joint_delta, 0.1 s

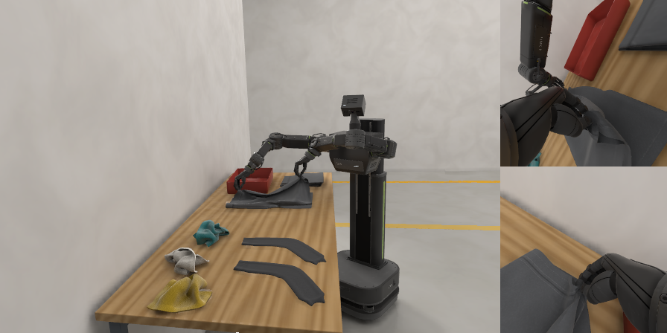R joints 102 60 -115 85 -122 57 -82, 628 -420 69, 24 18 -95, 60 -80 0, 0, tips 10 44 100, 19 47 104, 4 52 105, -11 46 102, -23 46 92. L joints 109 0 -98 112 65 -61 52, 366 -175 134, 26 11 -96, -38 93 0, 0, tips 17 -41 102, 19 -51 106, 3 -47 105, -10 -43 102, -23 -44 92. Torso joints 616. Base. Camera 2014 1122 676, -67 -70 -22, -71 70 -6

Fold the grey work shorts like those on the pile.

R485523499515478457518500t508523484i498483491m500488495r500500500l500500500 L455458486507426463537500t502472481i497524489m500508496r500500500l500500500 T499 B500500500
